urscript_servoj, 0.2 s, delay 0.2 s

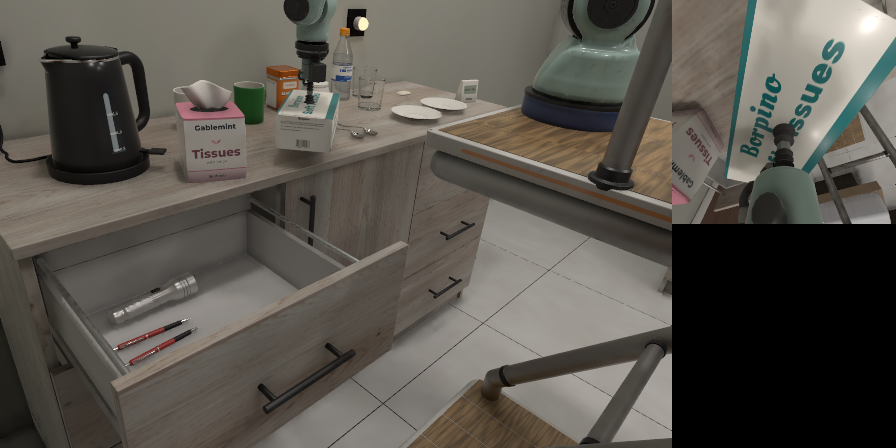R joints -30 45 0 110 -1 25 46, 738 136 336, 0 0 -100, -26 -96 0, 0. Camera -45 849 602, 61 -64 -47, -70 -71 7
servoj([-0.5160, 0.7813, 0.0079, 1.9207, -0.0152, 0.4400, 0.8022])
rq_move(255)

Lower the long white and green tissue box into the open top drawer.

servoj([-0.5241, 0.7744, 0.0065, 1.9332, -0.0122, 0.4358, 0.8065])
